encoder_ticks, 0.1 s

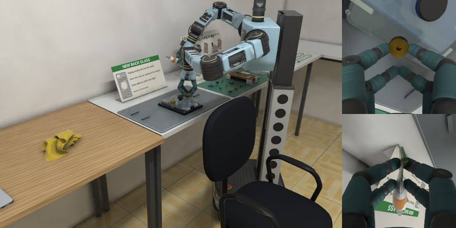R joints 117 53 -118 129 73 -60 -34, 466 -138 152, 44 16 -88, -40 92 -4, 0, tips 18 -4 129, 19 10 130, -19 13 129, -19 -11 130. L joints 72 43 -84 116 -105 90 70, 399 119 53, 0 0 -100, 100 -5 0, 21, tips 18 19 130, 19 -19 131, -19 -7 127, -19 6 127. Torso joints 664. Base. Camera 301 1733 685, 11 -90 -43, -99 -12 0
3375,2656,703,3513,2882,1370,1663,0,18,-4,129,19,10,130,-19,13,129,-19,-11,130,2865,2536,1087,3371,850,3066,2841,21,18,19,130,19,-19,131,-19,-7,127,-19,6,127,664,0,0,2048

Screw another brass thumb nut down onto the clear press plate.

3375,2655,704,3512,2882,1371,1662,0,19,5,124,19,-7,121,-18,-6,120,-20,7,121,2886,2562,1059,3405,860,3048,2383,6,18,9,127,19,-2,124,-19,-5,126,-19,3,126,664,0,0,2048
